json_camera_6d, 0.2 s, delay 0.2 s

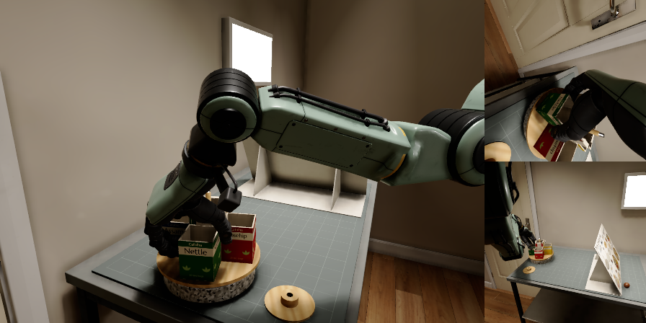R -77 135 508, 26 72 65, -97 19 18, 77, tips 20 8 148, 31 104 150, 8 103 150, -14 48 77. Base. Camera 375, 0 -97 -26
{"arm": {"position": [-0.077, 0.135, 0.508], "rotation": [-0.006, 0.670, -0.743, -0.967, 0.186, 0.175], "gripper": 0.077, "thumb": [0.020, 0.008, 0.148], "index": [0.031, 0.104, 0.150], "middle": [0.008, 0.103, 0.150], "ring": [-0.014, 0.048, 0.077]}, "base": [0.000, 0.000, 0.000]}

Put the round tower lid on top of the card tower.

{"arm": {"position": [-0.078, 0.114, 0.496], "rotation": [-0.019, 0.647, -0.762, -0.968, 0.178, 0.175], "gripper": 0.076, "thumb": [0.020, 0.009, 0.149], "index": [0.031, 0.103, 0.150], "middle": [0.008, 0.104, 0.150], "ring": [-0.014, 0.048, 0.080]}, "base": [0.000, 0.000, 0.000]}
